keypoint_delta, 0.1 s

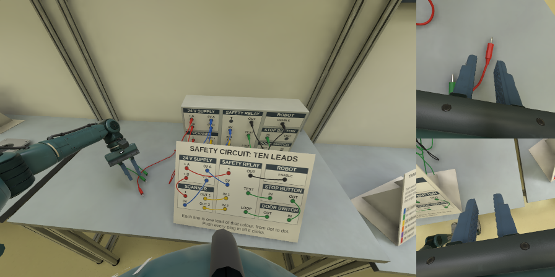R 441 223 186, 4 91 42, 100 -1 -7, 22. L -300 511 376, 38 82 -43, -78 3 -63, 25. Base. Head 5 40. Camera 584, 0 64 77, 100 0 0

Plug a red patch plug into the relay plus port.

L502505497500500500500500500 B500500500
